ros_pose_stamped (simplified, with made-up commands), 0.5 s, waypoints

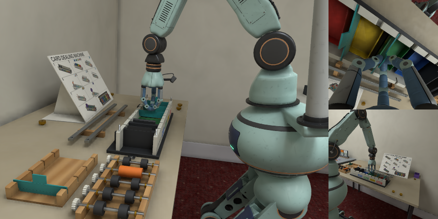R 372 -111 90, -1 -2 -100, -2 100 -2, 0, tips 0 -9 146, 5 4 145, -6 4 146. Base. Camera 222 853 368, 10 -96 -28, -99 -12 7
pose: {position: {x: 0.3723, y: -0.1111, z: 0.0896}, orientation: {x: 0.009, y: -1.000, z: 0.010, w: 0.003}}
gripper: {position: 0.0000}
thumb: {thumb_x: 0.0000, thumb_y: -0.0088, thumb_z: 0.1464}
index: {index_x: 0.0047, index_y: 0.0043, index_z: 0.1450}
middle: {middle_x: -0.0059, middle_y: 0.0039, middle_z: 0.1461}
base: {forward: 0.0000, left: 0.0000, turn_left: 0.000}

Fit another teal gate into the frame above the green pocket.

pose: {position: {x: 0.3724, y: -0.1112, z: 0.0897}, orientation: {x: 0.009, y: -1.000, z: 0.011, w: 0.003}}
thumb: {thumb_x: 0.0000, thumb_y: -0.0111, thumb_z: 0.1465}
index: {index_x: 0.0069, index_y: 0.0050, index_z: 0.1452}
middle: {middle_x: -0.0082, middle_y: 0.0046, middle_z: 0.1463}
base: {forward: 0.0000, left: -0.0002, turn_left: 0.000}
